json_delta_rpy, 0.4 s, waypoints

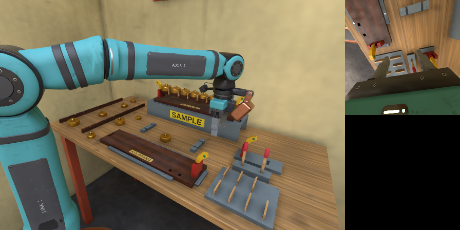R 607 -43 162, 0 0 -100, 91 41 0, 72. Base. Camera 147 -459 479, 48 78 -41, 85 -52 1

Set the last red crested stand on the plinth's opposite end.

{"arm": {"position": {"x": 136.6, "y": -33.1, "z": -70.6}, "rotation": {"roll": 0.3, "pitch": -0.1, "yaw": 0.0}}}
